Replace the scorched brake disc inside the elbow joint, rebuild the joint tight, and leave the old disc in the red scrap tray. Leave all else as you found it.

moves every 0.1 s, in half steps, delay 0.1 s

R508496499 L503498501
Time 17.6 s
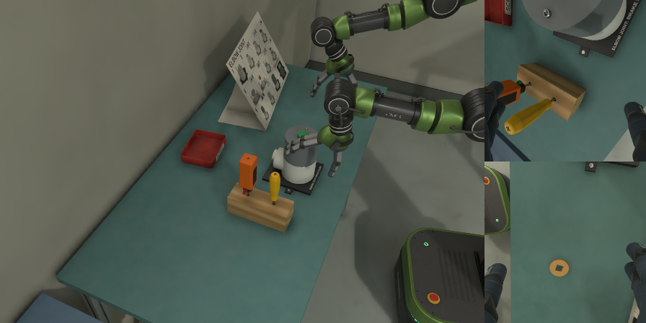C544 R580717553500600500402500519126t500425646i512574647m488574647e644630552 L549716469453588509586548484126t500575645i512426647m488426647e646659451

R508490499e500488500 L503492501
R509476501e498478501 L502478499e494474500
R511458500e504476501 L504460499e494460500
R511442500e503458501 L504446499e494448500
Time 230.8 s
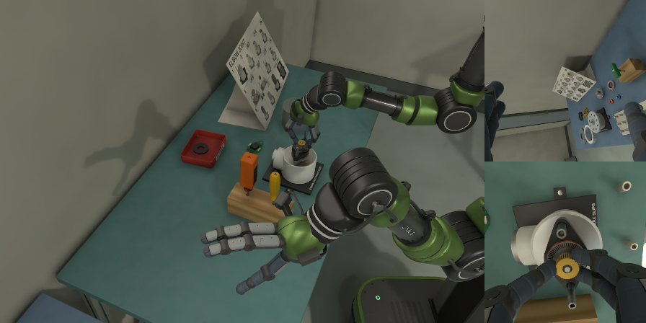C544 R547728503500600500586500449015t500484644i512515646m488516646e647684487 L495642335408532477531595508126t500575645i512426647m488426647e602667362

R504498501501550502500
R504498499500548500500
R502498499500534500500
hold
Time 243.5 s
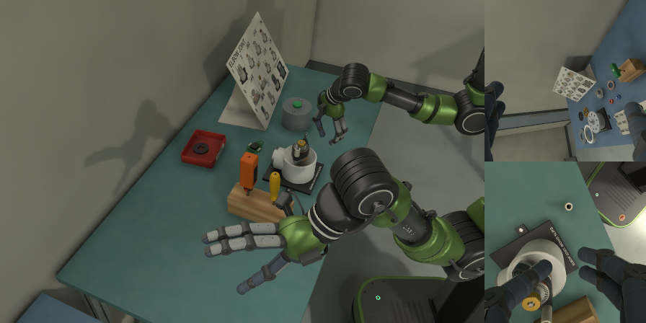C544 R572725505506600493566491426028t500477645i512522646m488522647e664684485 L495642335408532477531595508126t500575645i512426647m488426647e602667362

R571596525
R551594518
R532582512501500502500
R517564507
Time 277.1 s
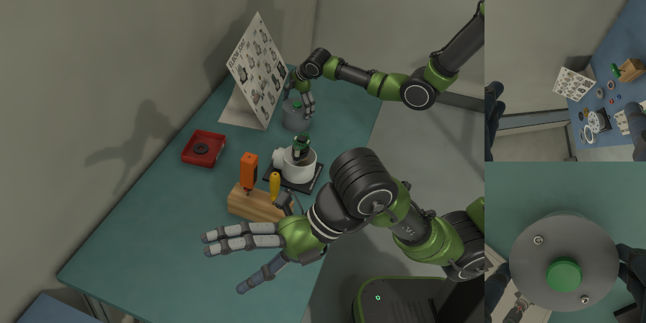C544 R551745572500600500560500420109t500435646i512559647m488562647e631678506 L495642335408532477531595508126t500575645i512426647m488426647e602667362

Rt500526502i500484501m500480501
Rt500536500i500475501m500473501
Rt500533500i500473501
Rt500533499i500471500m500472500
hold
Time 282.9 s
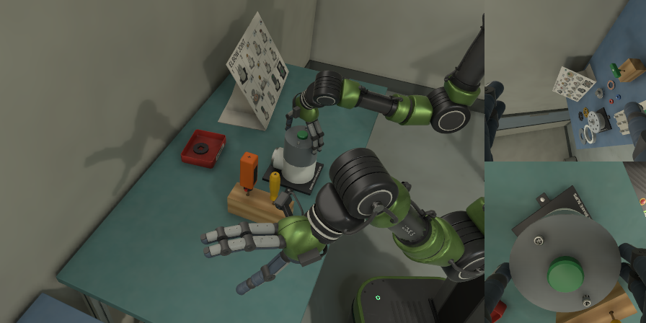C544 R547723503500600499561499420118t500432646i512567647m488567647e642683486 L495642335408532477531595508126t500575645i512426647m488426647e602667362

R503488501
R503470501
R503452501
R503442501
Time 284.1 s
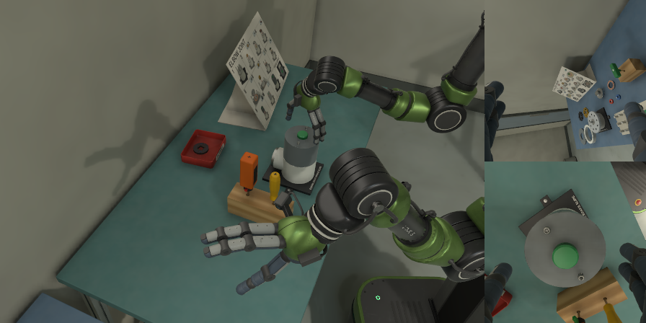C544 R546712503501600499560499420115t500433646i512565647m488565647e639682486 L495642335408532477531595508126t500575645i512426647m488426647e602667362

R446464503499520504500t500511500i500489500m500489500
R424460502500528506500t500511500i500489500m500489500
R408458497500536506500t500511500i500489500m500489500
R401458491499540509500t500511500i500489500m500489500
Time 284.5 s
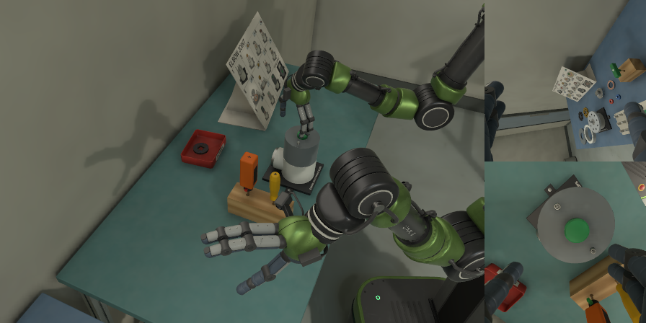C544 R535706503498600499547500412086t500448646i512551647m488551647e626679486 L495642335408532477531595508126t500575645i512426647m488426647e602667362

R404458482499542509500t500511500i500489500m500489500
R409460471500544511500t500500499i500499500m500500499
R417464458499544509500t500508499i500493499m500494499
R425470446499544509500t500503500i500497500m500497500
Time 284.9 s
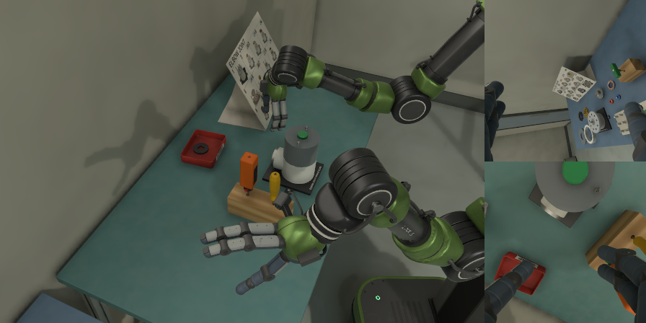C544 R518699499492600500523502403071t500455645i512543647m488544646e609671484 L495642335408532477531595508126t500575645i512426647m488426647e602667362

R438476433499544509500t500505500i500495500m500495500
R448484421502542510500t500507500i500494500m500494500
R461494410502542510500t500519496i500486498m500486498
R472504404499542509500t500505500i500496500m500496500
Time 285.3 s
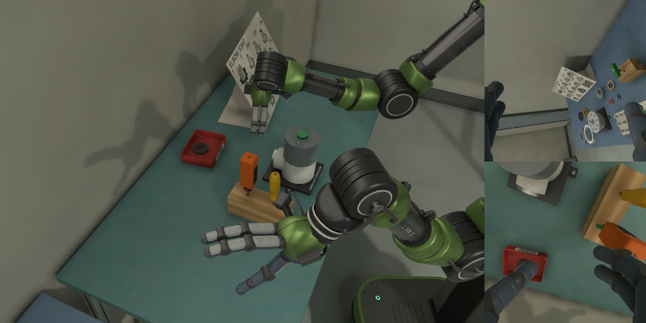C544 R507697486487599503497502400052t500466645i512535646m488536646e598663478 L495642335408532477531595508126t500575645i512426647m488426647e602667362

R484520402499544509500t500495501i500503501m500502501
R491534403499544509500i500507501
R497556416499540509500m500504500
R500568434498536507500
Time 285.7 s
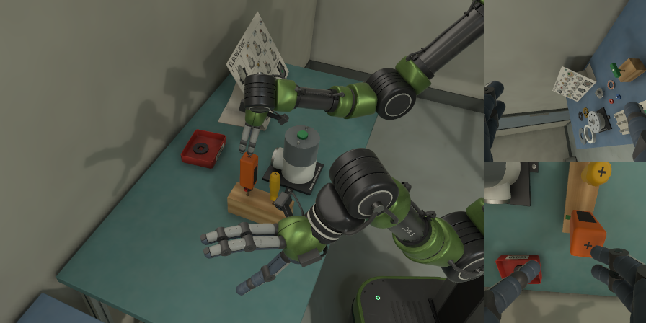C544 R504702469483598507472501404058t500462646i512537647m488537647e593657470 L495642335408532477531595508126t500575645i512426647m488426647e602667362

R502568459498528505500
R501554480498520505500
R504534494
hold
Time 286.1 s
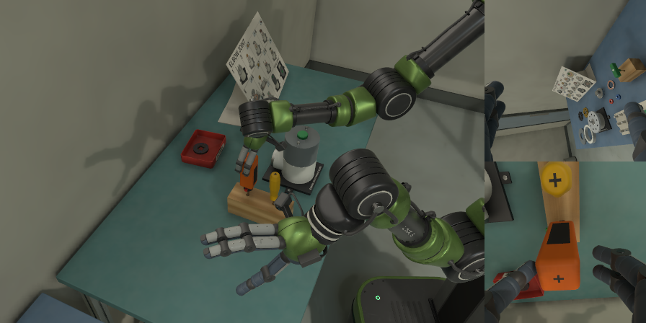C544 R504712464481598508459500409059t500461646i512538647m488538646e591655467 L495642335408532477531595508126t500575645i512426647m488426647e602667362

R503504501500502500500
hold
hold
hold
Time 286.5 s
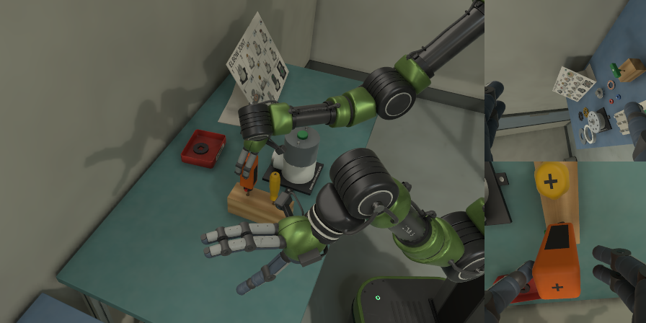C544 R504713463481598509458500409059t500461646i512538647m488538646e591655467 L495642335408532477531595508126t500575645i512426647m488426647e602667362

hold
hold
hold
R504498505
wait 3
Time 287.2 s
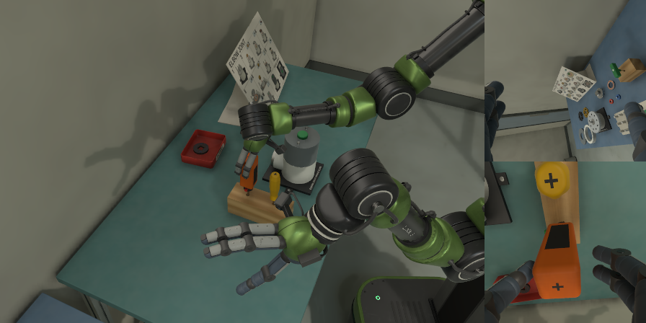C544 R504713464481598509458500409059t500461646i512538647m488538646e591655467 L495642335408532477531595508126t500575645i512426647m488426647e602667362

R503496501
R503486501e497486499 L503486503e498488501
R503470501e497470499 L503470503e498470501
R503452501e497454499 L503450501e496454499
R505442502e496446499 L503442501e494446500
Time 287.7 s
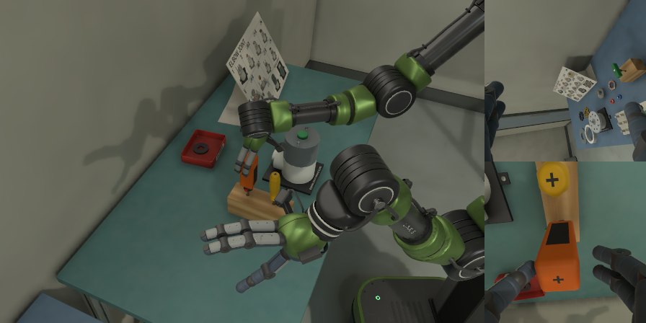C544 R504709464481598509458500409059t500461646i512538647m488538646e591652467 L495638335408532477531595508126t500575645i512426647m488426647e601663362

R505442502e496444499 L503442501e496444499
R503454503e496442499 L503452503e501448502
R503472501e496458499 Le503466501
L503488503
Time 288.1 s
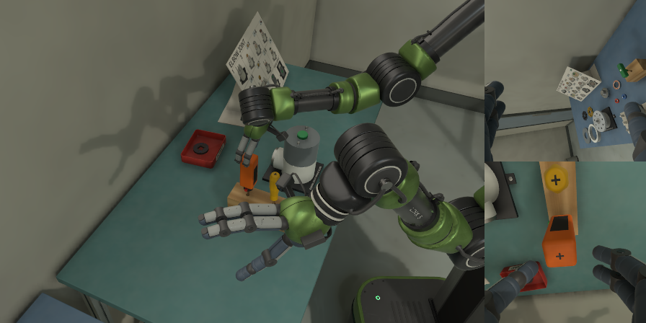C544 R504701464481598509458500409059t500461646i512538647m488538646e591643467 L495629335408532477531595508126t500575645i512426647m488426647e602654362

R503496501
hold
hold
hold
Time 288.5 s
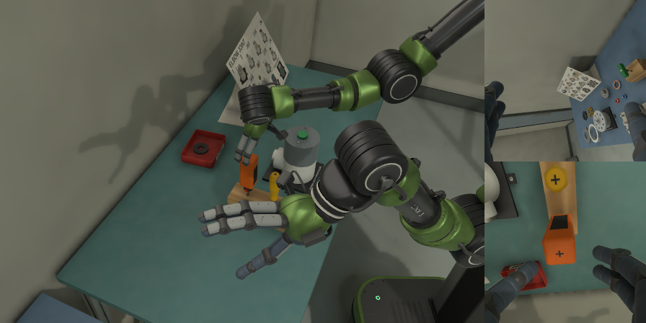C544 R504701464481598509458500409059t500461646i512538647m488538646e591643467 L495629335408532477531595508126t500575645i512426647m488426647e602654362

hold
R504514505
R505534507
R505554507
R504564505501500502500
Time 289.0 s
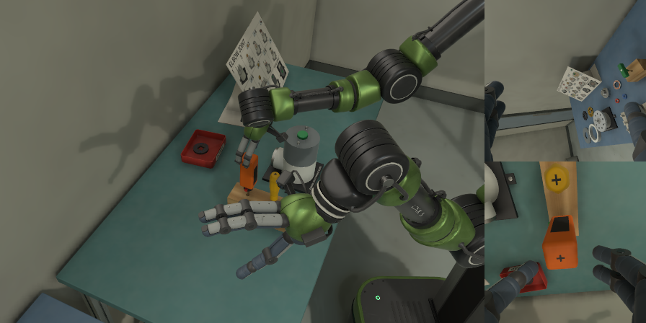C544 R505705464482598509458500409059t500461646i512538647m488538646e591642467 L495629335408532477531595508126t500575645i512426647m488426647e602654362

R503570503
R503570503
R503564501
R503554501
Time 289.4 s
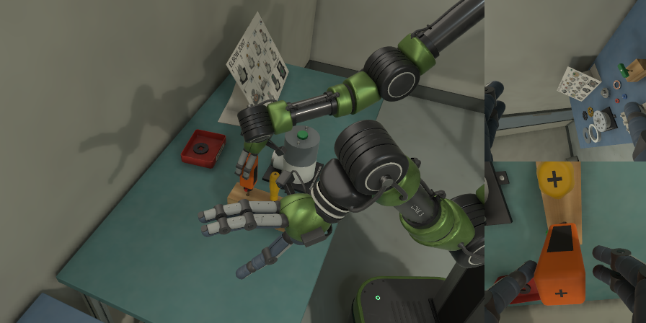C544 R504718464481598509458500409059t500461646i512538647m488538646e588639466 L495629335408532477531595508126t500575645i512426647m488426647e602654362

R505532502
R505514502
hold
hold
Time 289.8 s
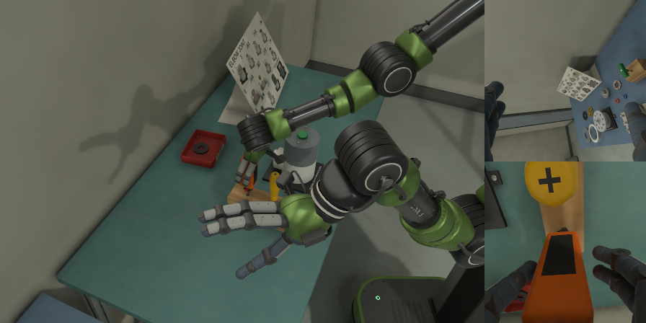C544 R504722464481598509458500409059t500461646i512538647m488538646e586637466 L495629335408532477531595508126t500575645i512426647m488426647e602654362

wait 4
R505496502
hold
hold
hold
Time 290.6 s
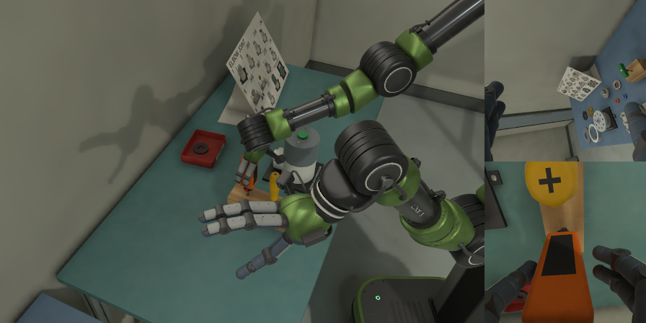C544 R504722464481598509458500409059t500461646i512538647m488538646e586637466 L495629335408532477531595508126t500575645i512426647m488426647e602654362

Rt500505500i500495500m500495500
hold
Rt500505500i500495500
Rt500505500i500495500m500495500
Rt500505500i500495500m500495500
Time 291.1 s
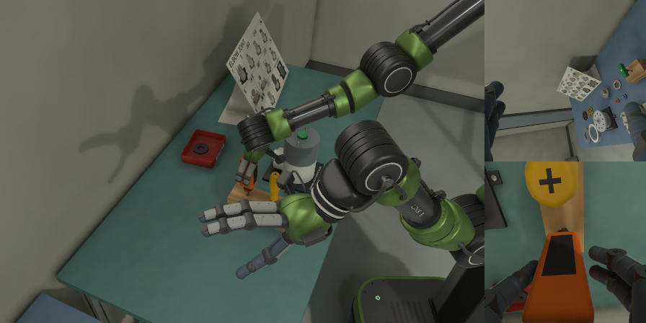C544 R504722464481598509458500409049t500467646i512533647m488533646e586637466 L495629335408532477531595508126t500575645i512426647m488426647e602654362

Rt500506500i500495500m500495500
Rt500506500i500495500m500495500
Rt500506500i500495500m500495500
Rt500501500i500499500m500500501
Rt500515495i500488497m500489498
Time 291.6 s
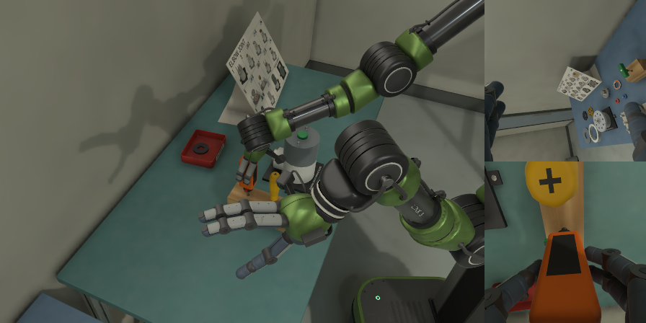C544 R504722464481598509458500409038t500473646i512528647m488528647e586637466 L495629335408532477531595508126t500575645i512426647m488426647e602654362

Rt500530487i500477492m500478493
Rt500539479i500468487m500469487
Rt500537480
Ri500467487m500468487
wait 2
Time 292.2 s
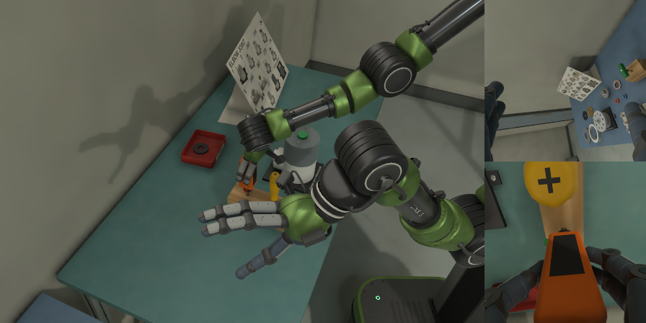C544 R504722464481598509458500409035t500475644i512528647m488528647e586637466 L495629335408532477531595508126t500575645i512426647m488426647e602654362

hold
hold
R505494502
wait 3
R505476502
R508458504
R508436504
R508420504
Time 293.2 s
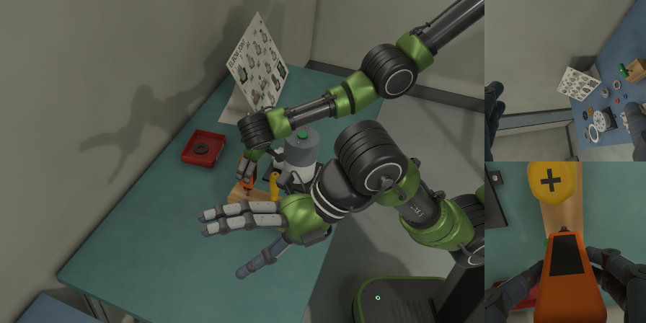C544 R504718464481598509458500409035t500475644i512528647m488528647e589641467 L495629335408532477531595508126t500575645i512426647m488426647e602654362

R505412502500498500500
R508410504500496500500
R527412511500486500500
R554420521500476500500t500535482m500467486
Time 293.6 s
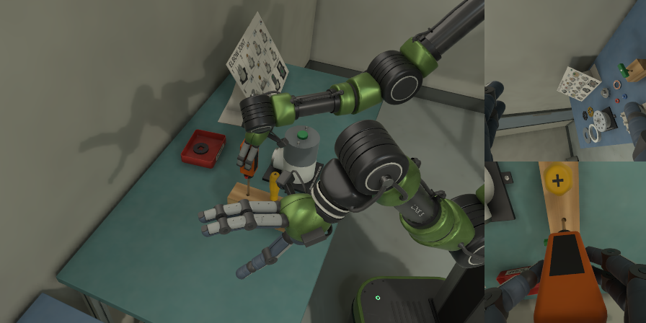C544 R505704465480598508460499409035t500476644i512528647m488528647e594646468 L495629335408532477531595508126t500575645i512426647m488426647e602654362

R583440530500466500500
R600464534500460500500
R607486538500458500500
R607498536500456500500
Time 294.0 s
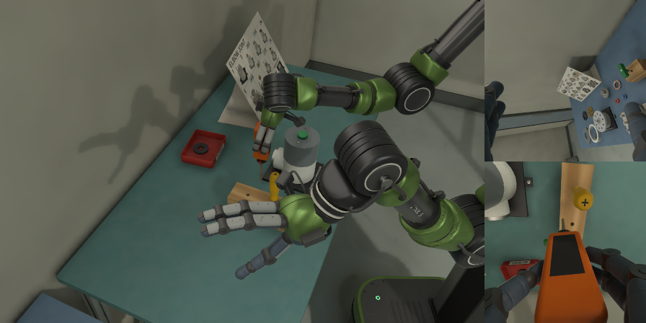C544 R518695469479598503479499402035t500475644i512528647m488528647e611659473 L495629335408532477531595508126t500575645i512426647m488426647e602654362

R602508535500456500500
R600516534500456500500
R600524534500458500500
R602532535500458500500
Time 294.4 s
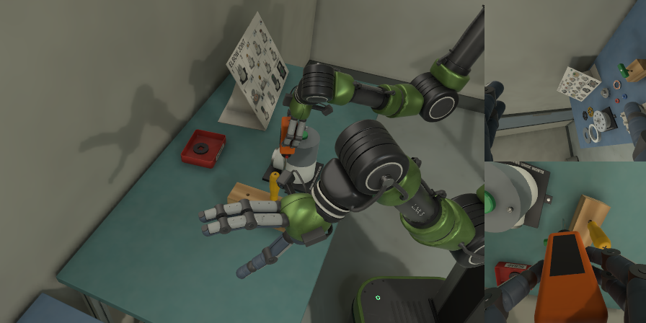C544 R536697475479598498505499400035t500475644i512528647m488528647e632668480 L495629335408532477531595508126t500575645i512426647m488426647e602654362

R597538533500460500500
R587542530498464501500
R565542521498472501500
R541540515500482500500
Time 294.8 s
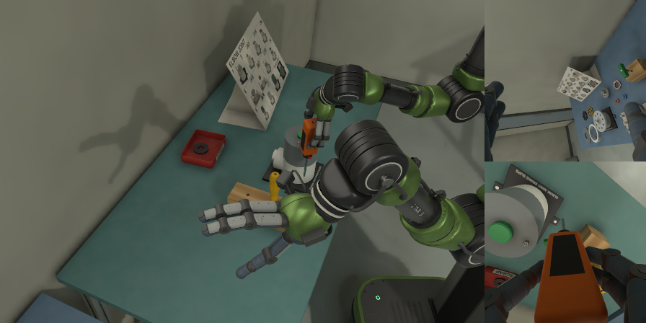C544 R552704480480598492528498404035t500475644i512528647m488528647e651671485 L495629335408532477531595508126t500575645i512426647m488426647e602654362

R522526507500490500500
hold
hold
hold
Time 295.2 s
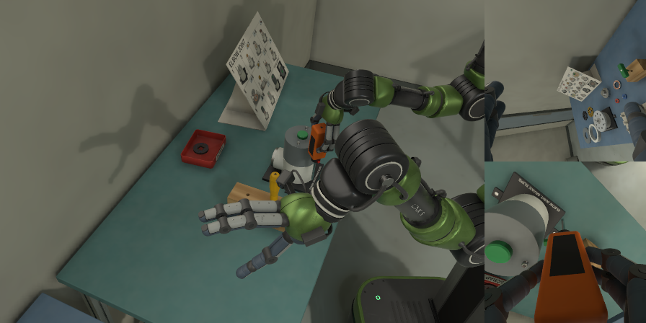C544 R555708481480598491534498406035t500475644i512528647m488528647e655672486 L495629335408532477531595508126t500575645i512426647m488426647e602654362

hold
hold
hold
R502500499
R499502498t500535483i500467486
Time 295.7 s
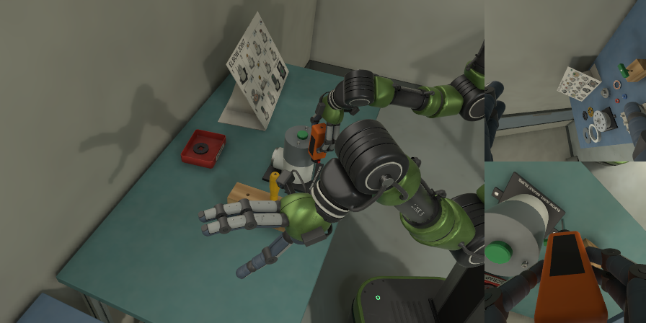C544 R555708481480598491534498406035t500475644i512528647m488528647e656672486 L495629335408532477531595508126t500575645i512426647m488426647e602654362

hold
hold
hold
R500496511
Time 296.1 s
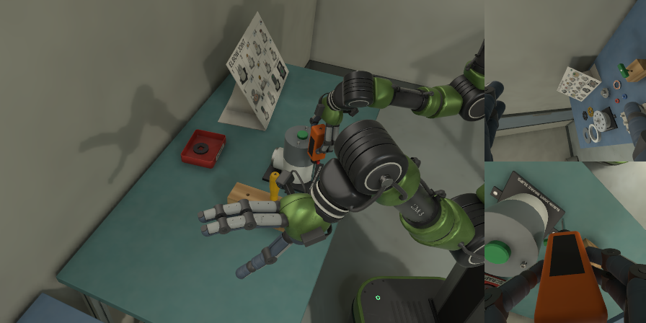C544 R555709481481598491534498406035t500475644i512528647m488527647e655672486 L495629335408532477531595508126t500575645i512426647m488426647e602654362

R498494518499500498500
R496494523
R495496521
R495496521
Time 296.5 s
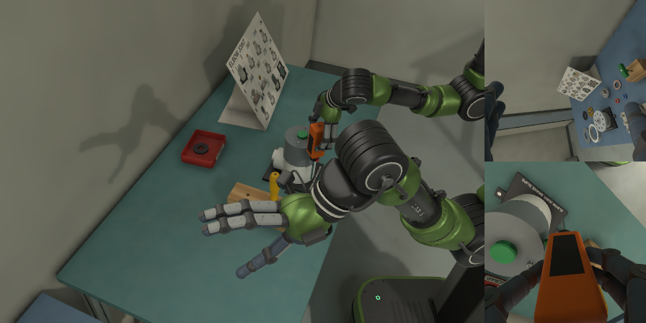C544 R554709484482598490534497406035t500476644i512528647m488528647e654672485 L495629335408532477531595508126t500575645i512426647m488426647e602654362

R495496521
R497496516
R499498504
R507498489
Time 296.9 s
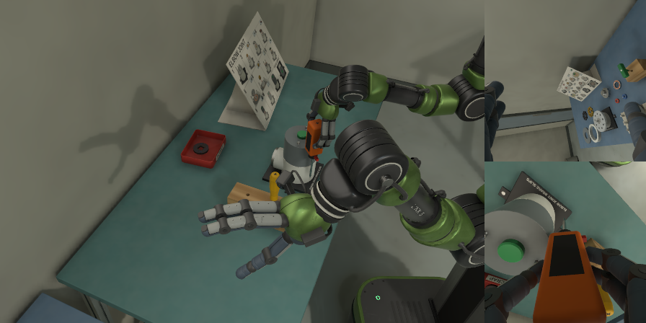C544 R553709486482598490534497406035t500476644i512528647m488528647e654672485 L495629335408532477531595508126t500575645i512426647m488426647e602654362

R512494474
R514472469
R514442474
R509408488
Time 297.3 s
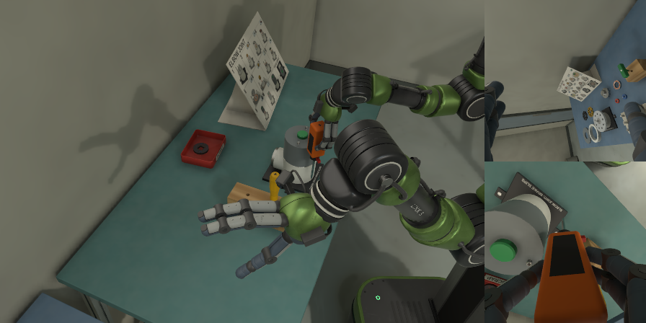C544 R555705482481598491534498406035t500475644i512528647m488527647e654672485 L495629335408532477531595508126t500575645i512426647m488426647e602654362

R504388505
R500378523t500534484i500466486m500466485
R497378539
R494384560
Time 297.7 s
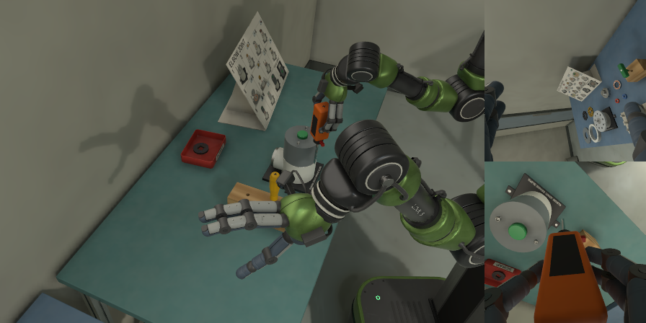C544 R555686484481598491534498406035t500475644i512527647m488527646e647671484 L495629335408532477531595508126t500575645i512426647m488426647e602654362

R492396577
R490420597
R490446608
R490484608
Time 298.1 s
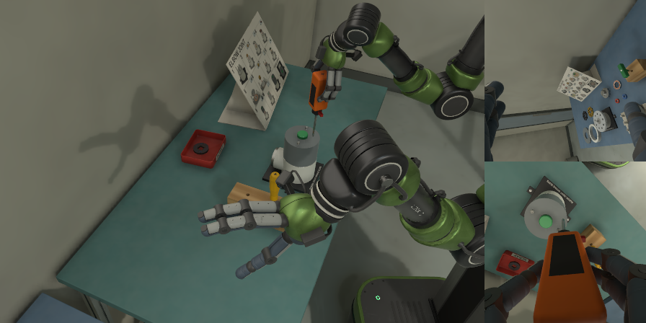C544 R553671499481598490534497406035t500475644i512527647m488527646e637670486 L495629335408532477531595508126t500575645i512426647m488426647e602654362

R492514596
R495534568
R498538537
R500528513
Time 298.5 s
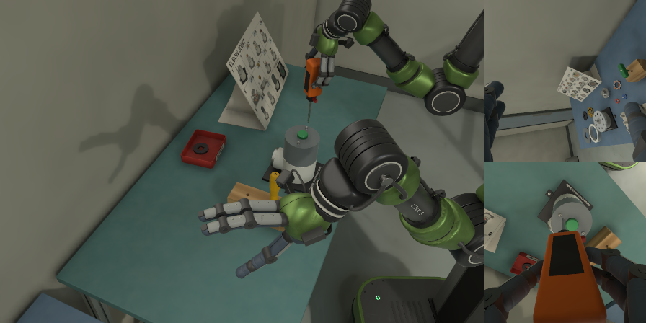C544 R551675512482598490534497406035t500475644i512527647m488527646e637670489 L495629336408532477531595508126t500575645i512426647m488426647e602654362

R503512503501500502500
hold
hold
hold
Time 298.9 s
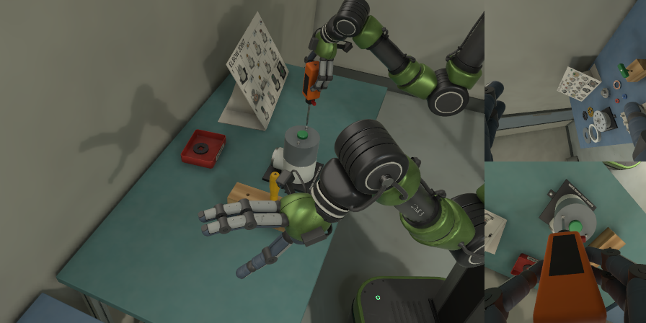C544 R551677513481598490534497406035t500475644i512527647m488527646e639670489 L495629335408532477531595508126t500575645i512426647m488426647e602654362

R502506499
R502516499502502499500
R504522499
R504520499
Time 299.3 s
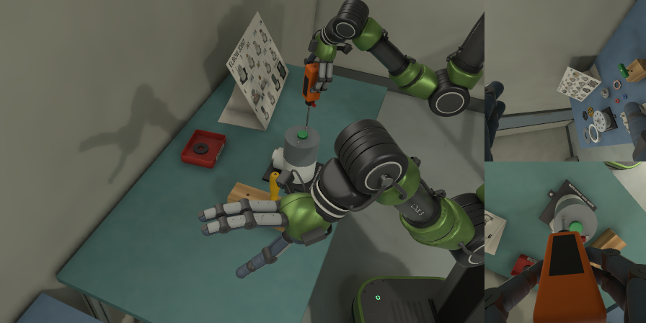C544 R551680513481598491533498406035t500475644i512527646m488527646e640670489 L495629335408532477531595508126t500575645i512426647m488426647e602654362

R504514499
R503514501
hold
R501514502
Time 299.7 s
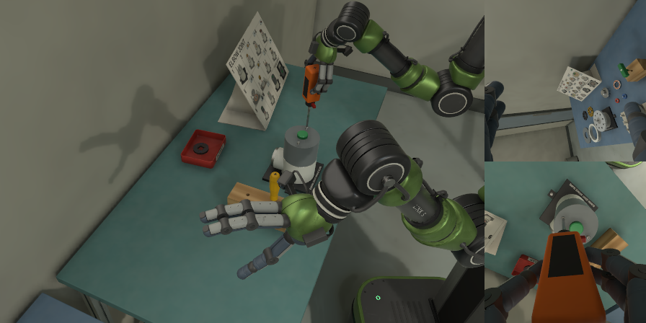C544 R551680512481598492533499406035t500475644i512527646m488527646e640670488 L495629335408532477531595508126t500575645i512426647m488426647e602654362

hold
R503514501
hold
R504514501
